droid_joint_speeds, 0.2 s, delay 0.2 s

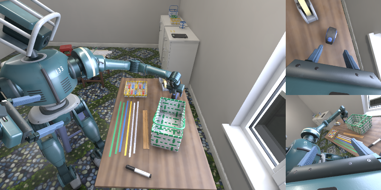R joints 65 31 -25 102 -56 89 -7, 383 -68 440, -27 89 -36, 92 13 -38, 110. L joints 23 70 -16 72 -137 95 94, 375 685 102, -13 43 -89, 96 29 0, 66. Torso joints 344. Camera 821 -81 770, -56 54 -63, 69 72 1

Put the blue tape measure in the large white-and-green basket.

[0.00, 0.00, 0.00, 0.00, 0.00, 0.00, 0.00, 0.00, -0.09, -0.11, -0.07, -0.28, -0.06, -0.33, -0.11, 0.40, 0.000]
